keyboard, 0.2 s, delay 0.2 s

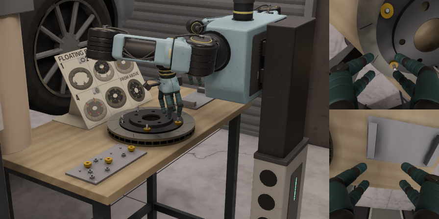R 144 578 1940, 9 99 -4, 40 0 92, 59, tips 19 -37 131, 19 38 131, -19 37 131, -19 -37 131. L 24 595 1597, 10 99 4, -34 -1 94, 35, tips 19 26 131, 19 -25 131, -19 -25 131, -19 25 131. Base. Camera 1546, 0 35 94, 100 0 0

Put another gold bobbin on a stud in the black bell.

R> x1 L> a36 f6 s34 q13
